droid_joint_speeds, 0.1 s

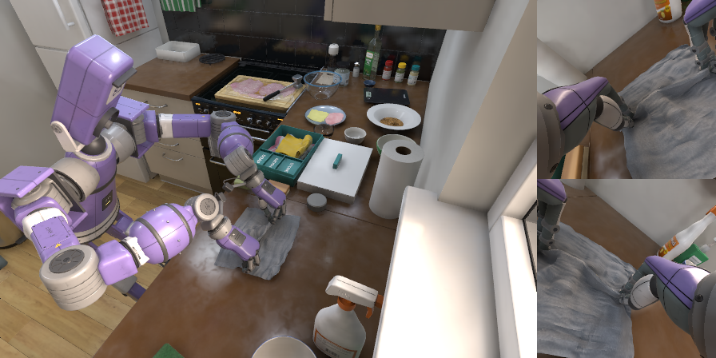R joints 128 35 -100 104 57 -75 83, 589 -93 15, 1 0 -100, 99 -13 1, 0, tips 16 41 124, 22 52 126, 7 49 125, -13 47 121. L joints 109 34 -75 98 51 -77 55, 610 78 16, 2 -1 -100, -99 13 -2, 0, tips 14 -37 125, 22 -51 126, 3 -50 126, -12 -47 122. Torso joints 371. Base. Camera 815 -534 754, -25 71 -66, 96 29 -5

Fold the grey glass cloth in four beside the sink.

[0.00, 0.00, 0.00, 0.00, 0.00, 0.00, 0.00, 1.00, 0.008, 0.009, 0.001, 0.000, 0.000, 0.000, 0.000, 0.000, 0.000, 0.000, 0.000, 0.000, 0.00, 0.00, 0.00, 0.00, 0.00, 0.00, 0.00, 1.00, 0.000, 0.000, 0.000, 0.000, 0.000, 0.000, 0.000, 0.000, 0.000, 0.000, 0.000, 0.000, 0.000, 0.000, 0.000, 0.00]
